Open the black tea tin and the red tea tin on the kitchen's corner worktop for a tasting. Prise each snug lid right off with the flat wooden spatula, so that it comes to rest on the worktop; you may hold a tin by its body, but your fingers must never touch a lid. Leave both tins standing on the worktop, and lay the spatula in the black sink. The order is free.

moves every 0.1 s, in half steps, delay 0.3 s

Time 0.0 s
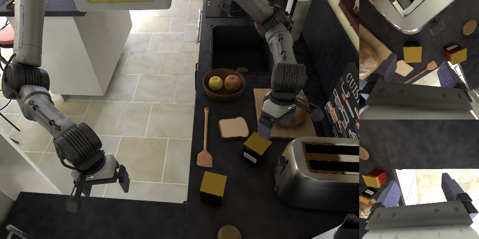C550 R442656325510599491400509497094e382616388 L563659372498598482422487439094e575622461

hold
R502502502496496499500 L492500502500504500500
R505504505487492495500 L482502504498508498492
R506506509480488492500 L465506507498514498500
R506508511476484491500 L443508511495524497491
R508506511473482489500 L431508512493530495500e491508506
R508506511473482489500 L427510513495532497494e489512504
R508506511473484489500 L425510513495532497500e490510500
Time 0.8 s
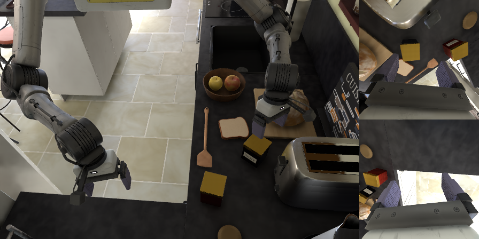C550 R444657326516596479402513486094e377619392 L555660373498598480415487448080e575622462

R510506510473484489500 L425508513493532495493e489508498
R511506512474482491500 L425510513493532497500e489510496
R509506515474482491500 L425510513493532497494e486512493
R509506513473484489500 L425508513493532495500e486514491
R509504513475484489500 L425508513495532497494e484516489
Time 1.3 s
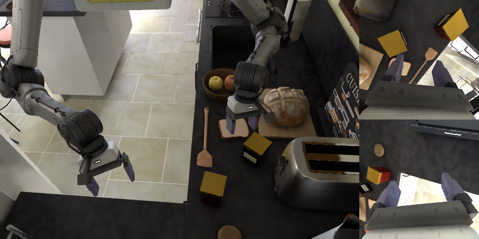C550 R446658329530586459407516466094e369624400 L535663377495597475403489477067e572625462

R509506513475482489500 L425510513495532497500e481518487
R511504512473482489500 L425510513493532497495e479518486
R509506515473484489500 L424510515493532497500e476520484
R509504515473484489500 L421510514495532495497e472524483
R509504513473484489500 L419510514495532495500e465526480
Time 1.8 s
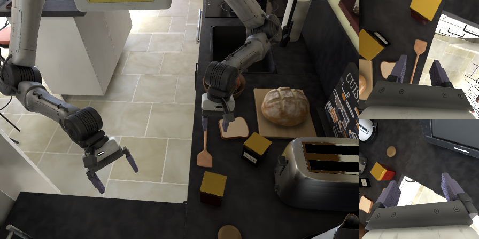C550 R449660333546570446416515447094e362628407 L514665380490596472401492508050e567629459

R509504515473484489500e478498511 L413510515493532497500e462526481
R510506518474482491500e474492503 L414510517493530497500e459526480
R509506516474482491500e481494506 L417510515495528497500e471516465
R511506516476484491500e490502512 L435508511498522498500e484508462
R511506516480486490500e495508517 L461506508498514498500
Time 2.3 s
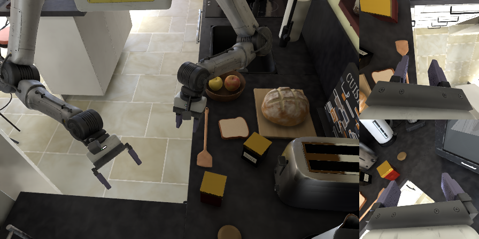C550 R451661337561550439427507432094e357629412 L491668385486594470408498538047e557636454

R507506513486490493500 L481504506
L492502502500502500500
R500498500
hold
hold
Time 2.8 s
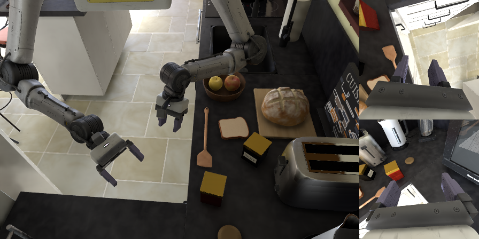C550 R453662341571536439435500424094e355630415 L480670387483594470413500549047e553638448

B500500505
B500500516
B500500532
B500500547
B500500558
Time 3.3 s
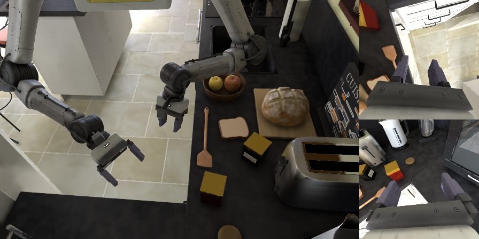C550 R456662341572536441436500423094e356630413 L482670387484594470412500547047e554638450

B500500565
B500500568
B500500567
B500500562
B500500553
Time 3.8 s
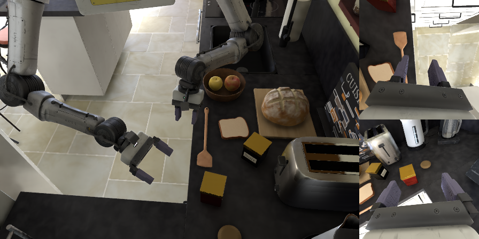C550 R483662345583536458455500411094e370630394 L499670396491594467404500527047e555638473

B500500541
B500500526
B500500511
hold
hold
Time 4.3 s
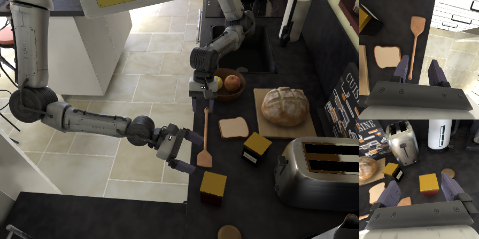C550 R505662353590536474472500404094e385630381 L511670406497594466400500509047e552638492

hold
hold
R498510500 L499512496
R494524499 L498528490e510496488
R486548501 L496552482e514496479
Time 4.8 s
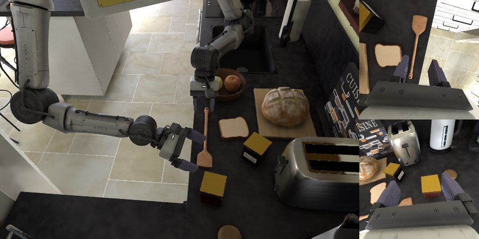C550 R505662353590536474472500404094e385630381 L511670406497594466400500508047e552638492

R482568500 L497574476e498504482
R478584502500502500500 L495582475500502500500e482512483
R476590501 L493580477e476514484
R476586501 L496560482
R480574500 L498536488
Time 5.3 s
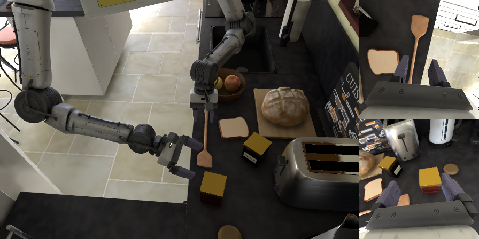C550 R501677353590536474472501404094e385634386 L510685401497594466400500509047e551639488

R486554501 L501516494
R492532502
R496514499
hold
hold
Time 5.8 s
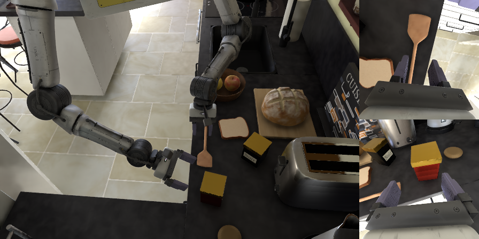C550 R497694354590536473471500404094e389638392 L510695398497594466400500509047e548641486

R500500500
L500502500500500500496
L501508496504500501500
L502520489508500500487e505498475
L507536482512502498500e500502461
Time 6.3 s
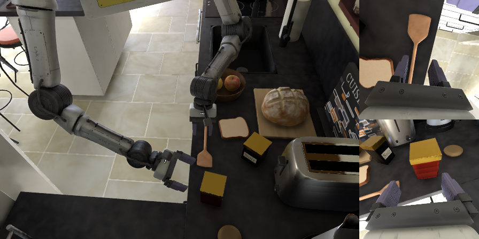C550 R497695353590536473471500404094e389638392 L510695398497594466400500509047e548641486

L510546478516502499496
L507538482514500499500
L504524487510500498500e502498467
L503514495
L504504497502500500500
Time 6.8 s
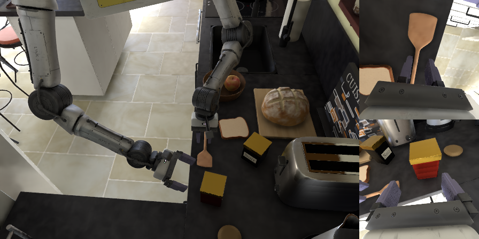C550 R497695353590536473471500404094e389638392 L511704394498597477400500510030e547642476

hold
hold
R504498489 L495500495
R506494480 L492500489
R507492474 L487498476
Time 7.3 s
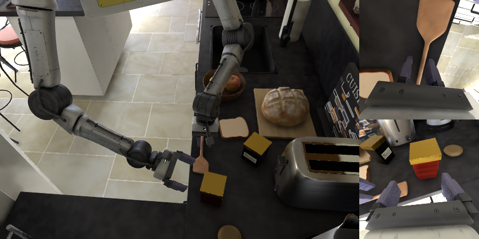C550 R496695353590536473471500404094e389638392 L512705393498598479401500510030e548641473

R508494478 L482500471
R505496487 L485500476500498500500
L491500485
L497500495
hold
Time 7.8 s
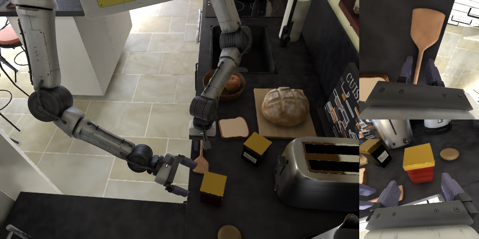C550 R498693348590536473471500404094e391636388 L508705387498598479400500510030e545642468

hold
hold
L500510500
L500522500
L500524500
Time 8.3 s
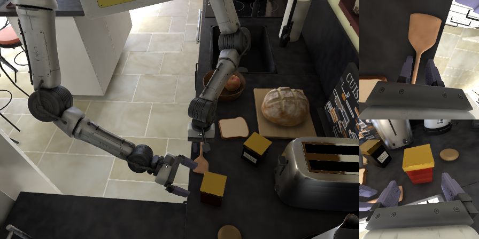C550 R498693348590536473471500404094e391636388 L508705387498598479400500509030e544642467

L500520500
L500516500
L500514500
hold
L500514500
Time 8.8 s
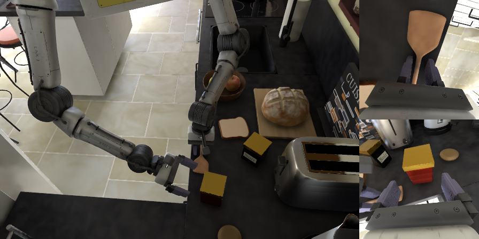C550 R498693348590536473471500404094e391636388 L508710387498598479400500509030e543643467

hold
hold
L500506500498500500470
L500500500
hold
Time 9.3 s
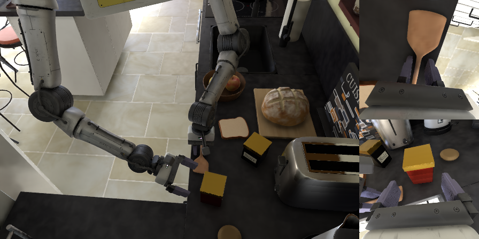C550 R498693348590536473471500404094e391636388 L508710387498598480400500509030e543643466

hold
L498500500
hold
hold
hold
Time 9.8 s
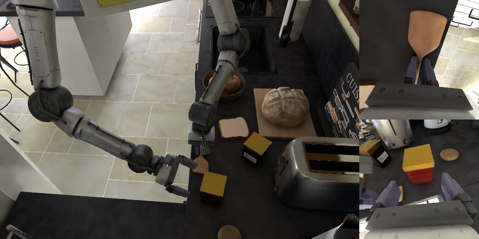C550 R498693348590536473471500404094e391636388 L508710387498598479400500509010e543643467

hold
L502492508
L506480517
L510460529e521494533
R502502500 L511440536e528490539
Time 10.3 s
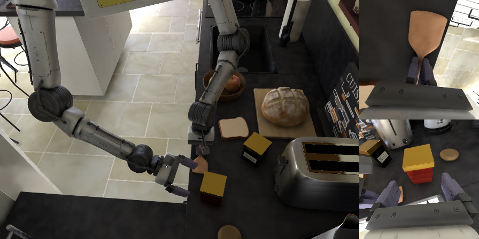C550 R498693348590536473471500404094e391636388 L508710387498598479400500509010e544642467

R506512499500500502500 L512420530e535486530
R511522496501500504500 L516408521e536484519
R523534491502500508500 L527412515504492499500e533484512
R531544490502500510500 L539428513506482501500
R535536489502500508500 L553452508506474501500
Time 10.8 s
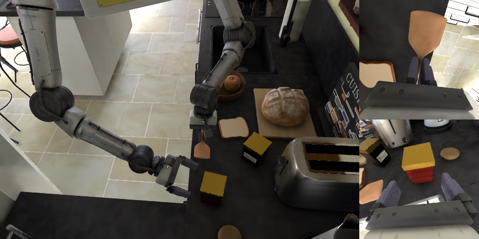C550 R500696348589537474471500404094e394636388 L511691395498598479400500509010e552639476

R533522489 L558474505508472500500
R531514490 L546488503506476501500
R533510489 L533492502504482499500
R529508492 L516496501
R523504493 L504500499502498500500
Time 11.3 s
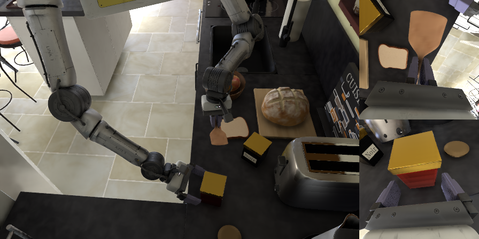C550 R508704345587542474472500404094e410635387 L523679397501599485401499488010e558636478

R511502496
hold
hold
hold
hold
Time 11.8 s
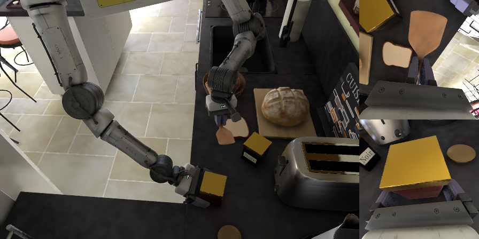C550 R514705344587542474472500404094e418634387 L526679397502599486401500483010e559635478

R500500498500500500460
R500500500500500500460
R500500500500500500460
hold
hold
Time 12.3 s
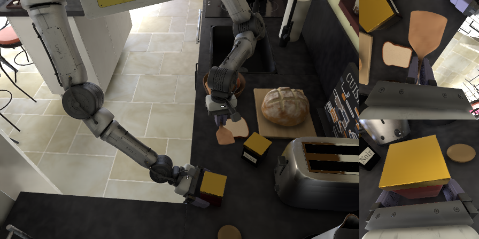C550 R513705344587542474472500404094e418634387 L525679397502599486401500484010e559635478

hold
hold
R500500500500500500460
R500500500500500500460
R500500500500500500460
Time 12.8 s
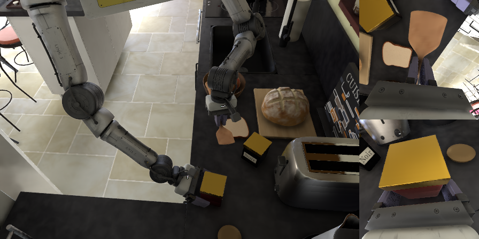C550 R513705344587542474471500404080e418634387 L525679397502599486401500484010e559635478

R500500500500500500490
R500500500500500500490
R500500500500500500490
hold
hold
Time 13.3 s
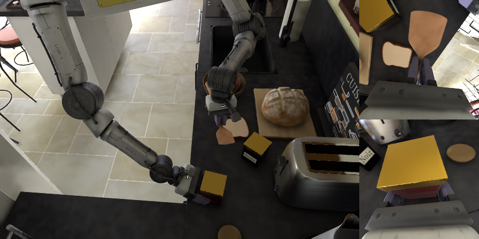C550 R513705344587542474471500404070e418634387 L525679397502599486401500484010e559635478

hold
hold
hold
R500492502
R501484506
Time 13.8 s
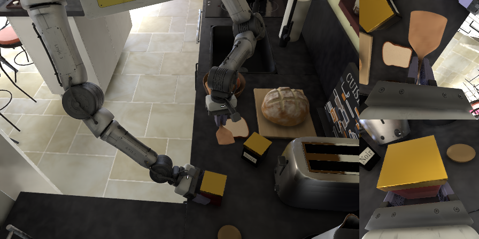C550 R513705344587542474471500404070e418634387 L525679397502599486401500484010e559635478

R503486526500498500500 L499510494
R507492547 L496524489
R506500550500498500500 L490546482e475514487
R506504542 L486560472e465518480
R502508522 L487552464
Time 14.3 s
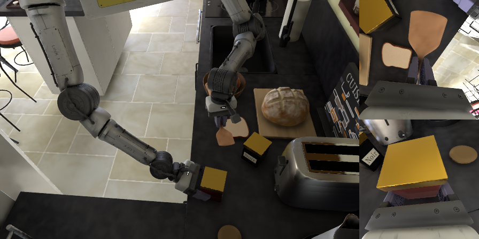C550 R514703349587543475472500404070e413636389 L525682396502599486401500484010e558636477

R502512508 L490532461
R502508500 L492516469
L493504477
L495500485
L497498486
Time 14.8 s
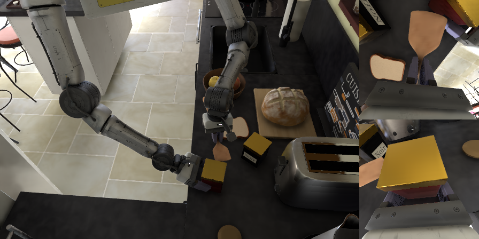C550 R515705355587543475473500404070e413638393 L522693387502599486401500484010e550639469

L496500491
hold
hold
hold
L500494500
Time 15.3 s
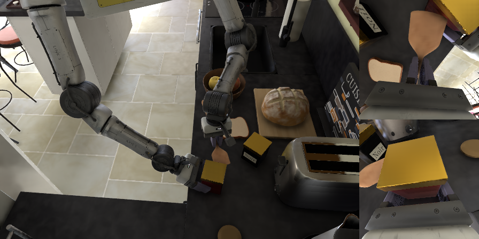C550 R514705354587543475472500404070e413638393 L521693385503599486401500483010e550640467

L501490504
L500484502
L500480500
L499478496
L498476492
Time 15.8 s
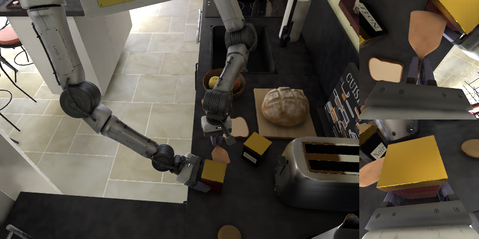C550 R515705355587543475472500404070e413638393 L521692386502599486401500484010e550639468

L499480494
R500500502500498500500 L498484492
hold
hold
L500500502
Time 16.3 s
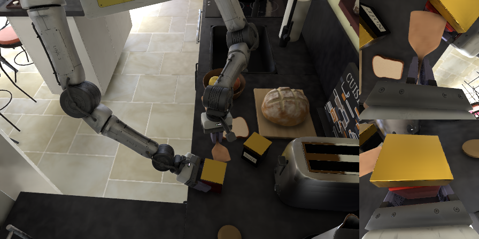C550 R515705355587542476473500404070e413638393 L521686384502599486401500484009e551639466

hold
R500500498500500500524
hold
hold
hold
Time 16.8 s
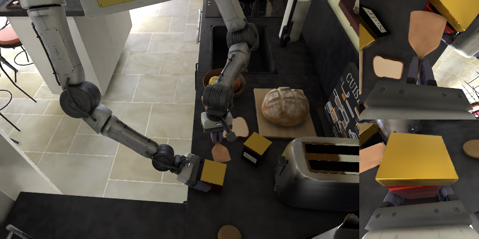C550 R515705355587542476473500404070e413638392 L521686384502599486401500484009e551639466

hold
hold
hold
hold
hold
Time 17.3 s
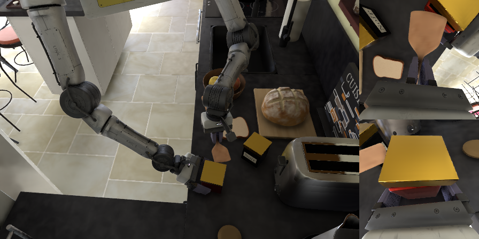C550 R515705355587542476473500404094e413638392 L521686384502599486401500484009e551639466

hold
R498500500
R489498504
R473496507 L500500498
R450490514 L496498491
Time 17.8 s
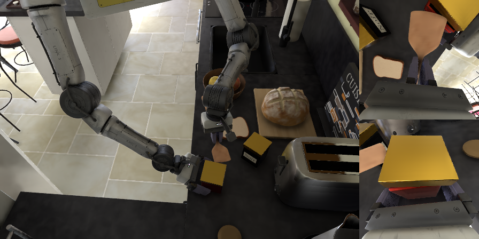C550 R515705355587542476473500404094e413638392 L521686384502599486401500484009e551639466

R435478519500500502500 L494496483
R436450517501500506500 L491498477e486504480
R449424512504500509500 L493498473e483504477
R463416509504500511500 L494496469
R473422507502500512500 L492496471
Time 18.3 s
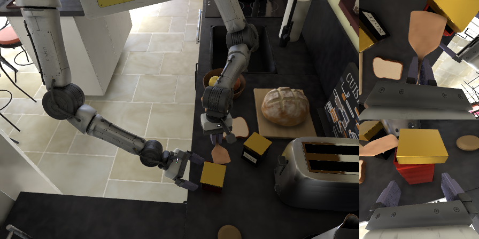C550 R501699359586545476473500404094e394638391 L520686381502599486401500484009e550639463

R483442507502500508500 L494494479
R489464504503500505500 L495484487
R496484501 L503466505
L508450521
L509456523
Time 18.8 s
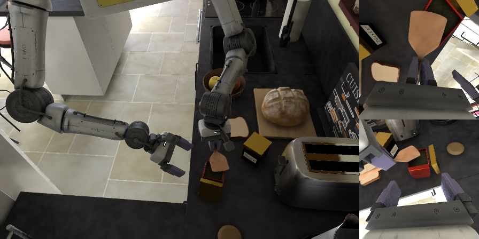C550 R494681361582553477473500404094e380629381 L518684374502599486401500484009e547639457

R502500502 L503472516
L499486506
hold
hold
hold
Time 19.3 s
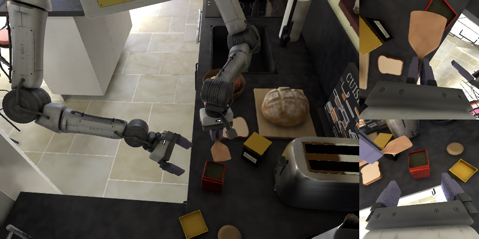C550 R494681360582553477473500404094e380629380 L519674378502599486401500484009e551637459

hold
B499500502
B496502512
L500500502 B491505528
B486508544
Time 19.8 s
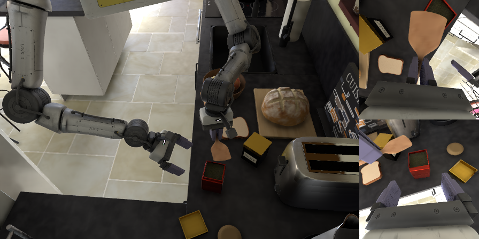C550 R494681361582553477473500404094e380629380 L520674379502599486401500483009e551637460

B482510556
B479512564
B479514567
B480515566
B483514561
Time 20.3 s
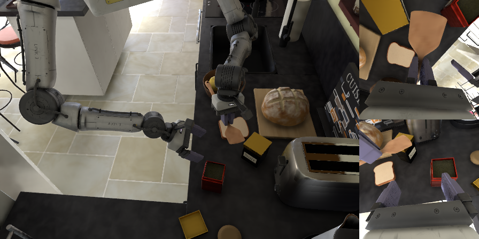C550 R513681379584553492490500400094e397629379 L535674401505599487406500467009e552637486

B487512551
B491510537
B495506522
hold
hold
